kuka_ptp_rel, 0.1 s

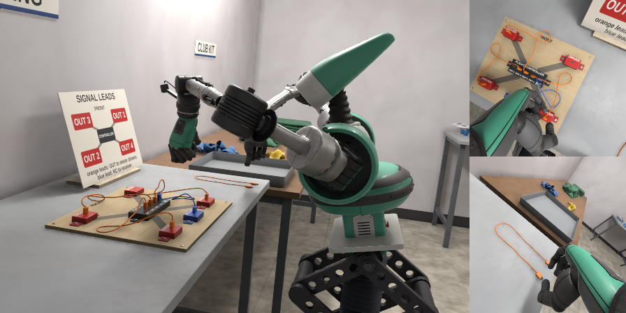R joints 152 47 -123 135 -81 105 -23, 390 -214 81, 7 3 -100, 15 -99 -2, 12, tips 18 28 107, 17 66 108, 6 44 74, -10 40 66, -21 39 60. L joints 136 42 -104 99 118 -84 119, 499 66 153, -23 -68 -69, -38 -59 71, 12, tips 18 -28 106, 17 -66 108, 6 -44 74, -10 -40 66, -21 -39 60. Torso joints 159. Base. Camera 39 1367 419, 24 -95 -19, -96 -26 8

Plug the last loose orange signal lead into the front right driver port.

R: PTP_REL {A1 -1.08, A2 -0.20, A3 -0.97, A4 -0.84, A5 1.08, A6 0.55, A7 2.89}
R: GRIP(12.6)
L: PTP_REL {A1 -0.03, A2 -0.07, A3 -0.01, A4 -0.07, A5 0.00, A6 0.01, A7 -0.01}
